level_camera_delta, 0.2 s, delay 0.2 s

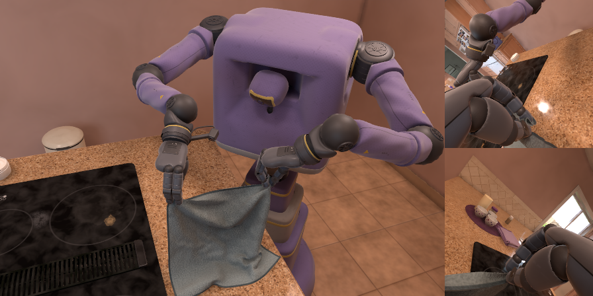R -82 516 542, -5 91 -41, -12 -41 -90, 0, tips 18 33 107, 26 44 107, 7 44 107. L 123 520 610, -14 99 2, 96 14 -23, 0, tips 17 -32 107, 26 -44 107, 7 -44 107. Camera 732, 2 58 81, 100 -3 0

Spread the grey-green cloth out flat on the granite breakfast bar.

R478558560514504498500t502527488i500484491m500491495 L478557560499507495500t503474489i500517490m500510494
